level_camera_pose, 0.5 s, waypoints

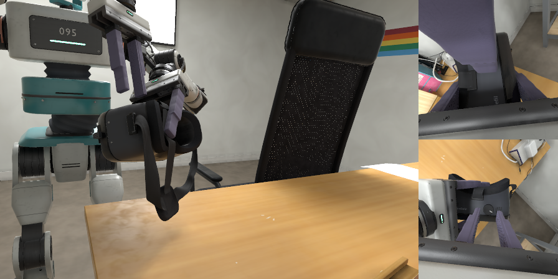R -152 13 553, 24 91 -33, -48 -18 -86, 38. L -113 105 529, -1 61 -79, -87 38 30, 91. Camera 294, 1 19 98, 100 -6 0
R462503388524591467452482414038 L472526382499561421413538530091

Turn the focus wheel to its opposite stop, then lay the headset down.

R452499395524591467452482414038 L477526383499564423411534529082
